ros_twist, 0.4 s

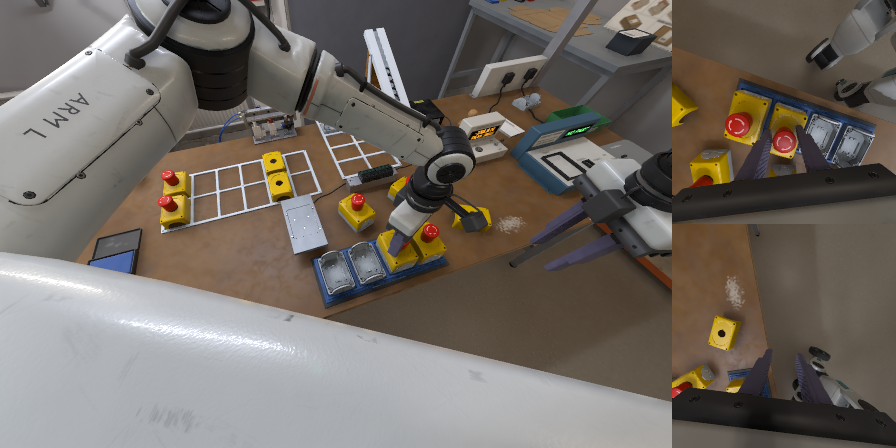R 399 -329 168, 0 0 -100, -97 -25 0, 43. L 411 -80 77, 0 0 -100, -85 52 0, 44. Base. Head 13 57. Camera 138 15 545, 53 12 -84, 22 -98 0

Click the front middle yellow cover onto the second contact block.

right_twist: {linear: {x: 0.000, y: 0.000, z: 0.000}, angular: {x: 0.00, y: 0.00, z: 0.00}}
right_gripper: {position: 0.043}
left_twist: {linear: {x: -0.001, y: 0.002, z: -0.029}, angular: {x: 0.00, y: 0.00, z: 0.00}}
left_gripper: {position: 0.044}
cmd_vel: {linear: {x: 0.000, y: 0.000}, angular: {z: 0.000}}
head: {pan: 0.00, tilt: 0.00}
